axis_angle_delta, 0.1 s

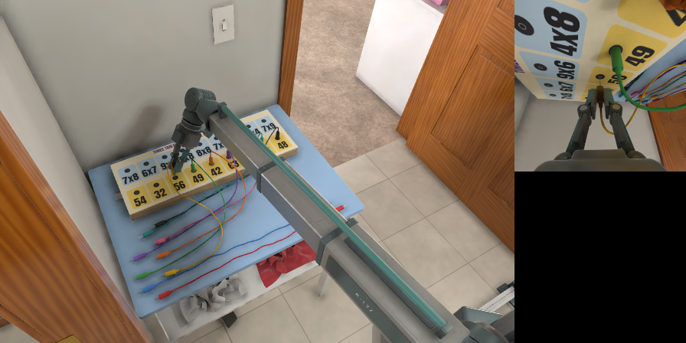R 770 -493 84, 28 50 -82, -87 49 0, 12. Base. Camera 378 222 1030, 11 -62 -78, -98 -20 2

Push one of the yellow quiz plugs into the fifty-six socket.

position: 0.0 0.0 0.0; gripper: 0.0
base: 0.0 0.0 0.0
